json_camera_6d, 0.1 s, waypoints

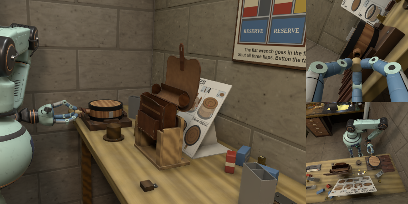R -345 47 1164, 89 -8 44, -3 97 23, 16, tips 0 -18 145, 13 8 144, -13 8 144. Base. Camera 377, 4 -97 -23
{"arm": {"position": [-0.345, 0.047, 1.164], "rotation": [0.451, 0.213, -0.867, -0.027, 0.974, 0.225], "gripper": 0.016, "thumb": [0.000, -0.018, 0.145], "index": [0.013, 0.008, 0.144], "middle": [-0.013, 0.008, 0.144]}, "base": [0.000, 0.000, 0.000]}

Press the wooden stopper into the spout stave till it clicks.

{"arm": {"position": [-0.337, 0.047, 1.167], "rotation": [0.434, 0.216, -0.875, -0.047, 0.975, 0.217], "gripper": 0.002, "thumb": [0.000, -0.001, 0.136], "index": [-0.007, -0.004, 0.130], "middle": [0.007, -0.004, 0.130]}, "base": [-0.001, 0.000, 0.000]}
